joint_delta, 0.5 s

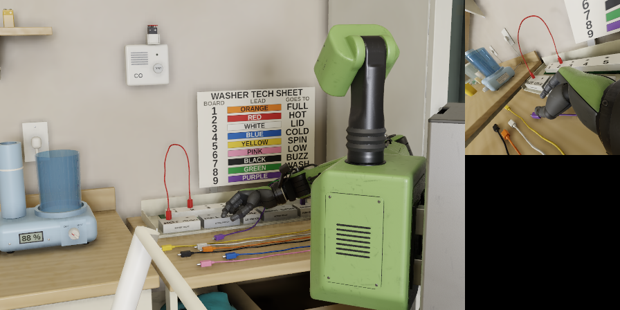R joints -23 91 82 30 153, 525 -462 58, 38 79 -48, 90 -43 1, 12, tips 15 28 124, 15 66 126, 7 43 74, -10 40 66. Torso joints 559. Base. Camera -189 1037 542, 42 -89 -19, -91 -42 -1

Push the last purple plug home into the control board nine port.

R461530511479485501t500500500i500500500m500500500r500500500 B500500500
